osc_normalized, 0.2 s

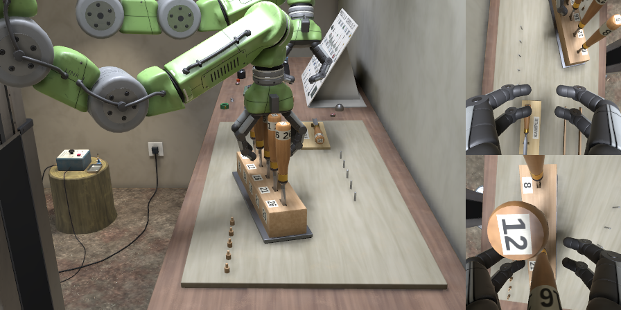R 468 31 125, 0 6 -100, 97 24 2, 60, tips 18 -38 139, 18 38 139, -18 38 139, -18 -38 139. L 546 271 201, 1 -34 -94, -100 -3 0, 35, tips 18 25 131, 18 -25 131, -18 -25 131, -18 26 131. Base. Camera 472 -993 535, -7 92 -38, 100 6 -3

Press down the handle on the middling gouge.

[-0.039, -0.012, -0.025, -0.006, 0.012, 0.006, 0.05, 0.000, 0.000, 0.000, 0.000, 0.000, 0.000, 0.000, 0.000, 0.000, 0.000, 0.000, 0.000, -0.002, 0.000, 0.001, 0.000, 0.000, 0.000, 0.45, 0.000, 0.000, 0.000, 0.000, 0.000, 0.000, 0.000, 0.000, 0.000, 0.000, 0.000, 0.000, 0.000, 0.000, 0.000]
